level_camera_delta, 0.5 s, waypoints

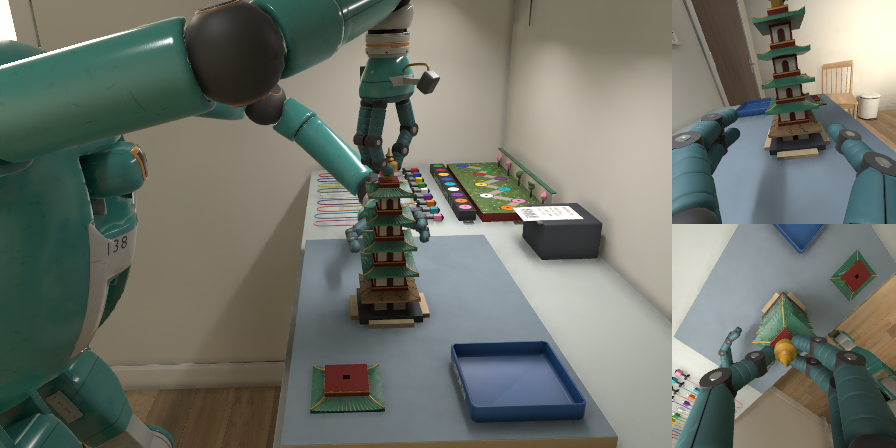R 69 206 781, 1 100 -1, -71 0 -71, 13, tips 0 -16 145, 12 16 146, -12 13 146. L 78 365 879, 4 3 -100, -98 21 -3, 100, tips 0 59 146, 12 -58 147, -12 -58 147. Base. Camera 464, -1 36 93, 100 3 0

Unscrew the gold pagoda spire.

R500498500500500500502t500498500i500502500m500502500 L500500500500500500501t500501500i500499500m500499500 B500500500
